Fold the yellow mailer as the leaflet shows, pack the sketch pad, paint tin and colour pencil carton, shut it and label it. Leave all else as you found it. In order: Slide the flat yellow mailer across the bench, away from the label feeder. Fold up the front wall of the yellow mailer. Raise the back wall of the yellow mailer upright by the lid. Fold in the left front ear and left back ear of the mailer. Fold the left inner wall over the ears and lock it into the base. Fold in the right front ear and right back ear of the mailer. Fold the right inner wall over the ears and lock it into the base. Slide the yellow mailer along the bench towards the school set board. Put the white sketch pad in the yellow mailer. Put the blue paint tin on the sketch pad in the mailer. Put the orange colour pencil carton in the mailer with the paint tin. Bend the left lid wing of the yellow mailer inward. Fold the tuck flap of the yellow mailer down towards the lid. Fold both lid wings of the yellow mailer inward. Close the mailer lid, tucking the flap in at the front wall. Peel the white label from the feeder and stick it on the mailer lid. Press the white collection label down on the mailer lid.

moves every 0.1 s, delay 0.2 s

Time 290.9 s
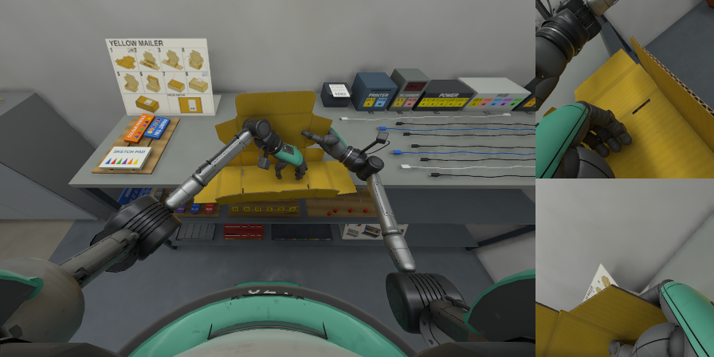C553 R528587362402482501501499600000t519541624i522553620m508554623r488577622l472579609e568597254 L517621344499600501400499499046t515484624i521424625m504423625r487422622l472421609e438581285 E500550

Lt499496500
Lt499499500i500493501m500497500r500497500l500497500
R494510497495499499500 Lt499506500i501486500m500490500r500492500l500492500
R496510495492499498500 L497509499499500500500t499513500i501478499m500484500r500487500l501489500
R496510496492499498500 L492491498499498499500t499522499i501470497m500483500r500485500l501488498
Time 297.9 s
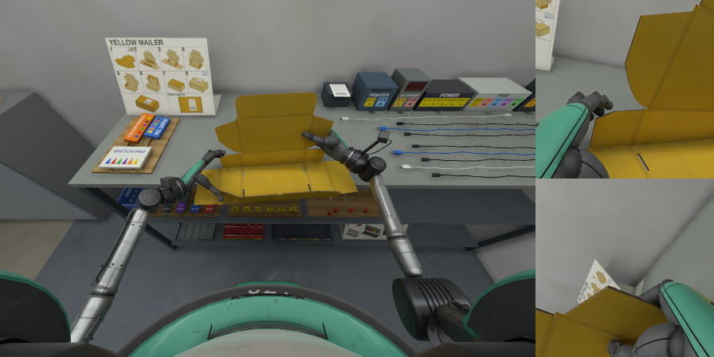C553 R528587360402483501500505600000t519540624i522553620m508555624r488577622l472579609e571597251 L464615340582555517505522403096t514535607i521372609m504370609r487369604l469375583e416597226 E500550

Lt498483509m500516510r500515511l502515514
Lt502490505m500511506l500510509
Lt504493503i500508503m500507503r500509505l500507505
Lt505494502i500506502
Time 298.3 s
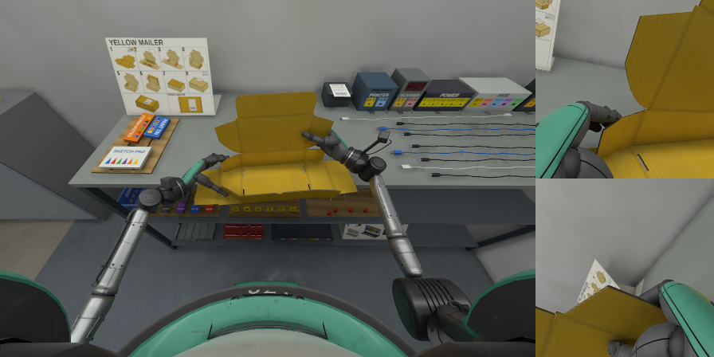C553 R528587360402483501500505600000t519540624i522553620m508555624r488577622l472579609e571597251 L464615340582554518506523403096t512516621i521389622m504389623r487386618l472390598e416597225 E500550

Li499505502
Lt502493503i500502501m500503501r500503500l501502501
L508499501498504501500t499493502m500502501r500508500l501506503
L518497500495510502500t499490503i500503501m500503501
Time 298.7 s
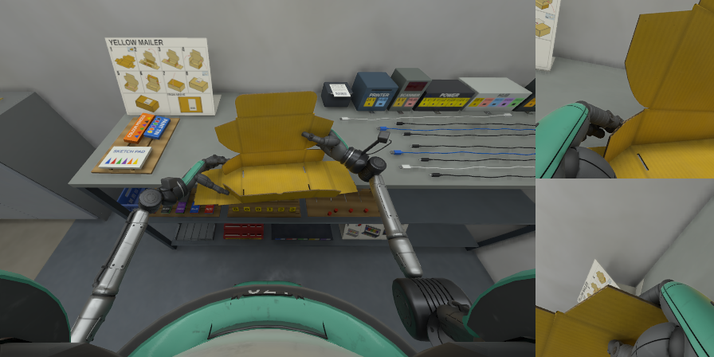C553 R528587360402482501500505600000t519540624i522553620m508555624r488577622l472579609e571597251 L464615340582555518506523403096t516511623i521397625m504393625r488393622l471395602e416597225 E500550

L525497500495512502500t500491502i500503501
L526499501496510502500t501494501i501504501
L528501502498505501500t502495501i502502501
L529501502499500500500t501498501r500498500l499495498
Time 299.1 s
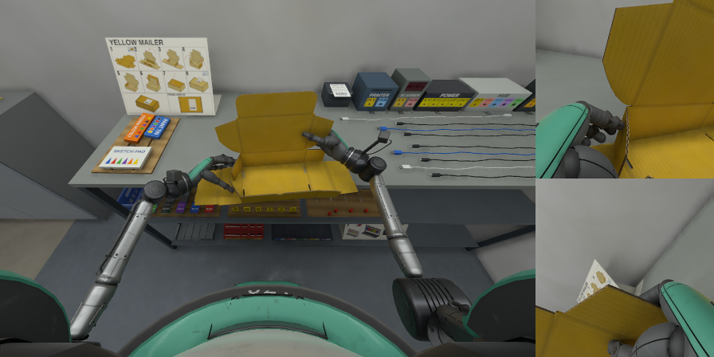C553 R528587360402483501501505600000t519540624i522553620m508555624r488577622l472579609e571597251 L471614339582557506495518402089t514502626i519399626m504396626r488400622l473404607e415596230 E500550

L529501501500494499500t501498501i501500500m500501500
L528500500500491498500t501497500
L529501498500490498500t502496501i500501501
L527501498500490498500
